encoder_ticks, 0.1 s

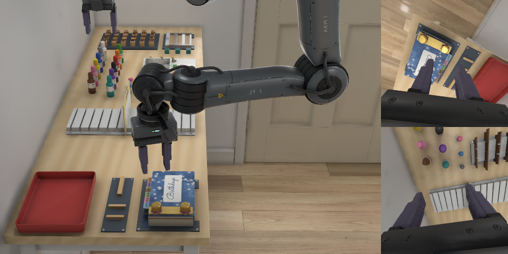R joints 26 2 27 75 -46 -104 -71, 541 -374 258, 0 0 -100, -100 0 0, 75. L joints -17 -5 10 113 -22 -96 -64, 323 262 182, 0 0 -100, 96 26 0, 41. Torso joints 759. Base. Camera 240 1187 872, 0 -84 -54, -100 -1 1
2347,2073,2358,2905,1529,863,1245,75,1849,1987,2165,3336,1794,961,1321,41,759,0,0,2048

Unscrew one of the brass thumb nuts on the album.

2348,2071,2360,2909,1531,857,1241,75,1849,1984,2166,3342,1793,956,1319,41,734,0,0,2048
